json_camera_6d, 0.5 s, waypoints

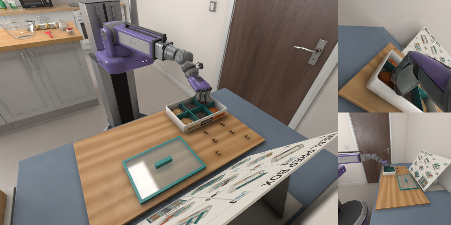R 162 -43 803, 11 90 42, 52 31 -79, 0, tips 22 45 80, 18 50 119, 6 36 87, -9 31 78, -19 32 71. Base. Camera 511, 0 -78 -63
{"arm": {"position": [0.162, -0.043, 0.803], "rotation": [0.846, -0.307, 0.437, 0.523, 0.310, -0.794], "gripper": 0.000, "thumb": [0.022, 0.045, 0.080], "index": [0.018, 0.050, 0.119], "middle": [0.006, 0.036, 0.087], "ring": [-0.009, 0.031, 0.078], "little": [-0.019, 0.032, 0.071]}, "base": [0.000, 0.000, 0.000]}

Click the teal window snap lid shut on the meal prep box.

{"arm": {"position": [0.160, -0.069, 0.765], "rotation": [0.847, -0.330, 0.417, 0.531, 0.489, -0.692], "gripper": 0.000, "thumb": [0.021, 0.045, 0.080], "index": [0.018, 0.050, 0.120], "middle": [0.006, 0.036, 0.087], "ring": [-0.009, 0.031, 0.078], "little": [-0.019, 0.032, 0.071]}, "base": [0.000, 0.000, 0.000]}
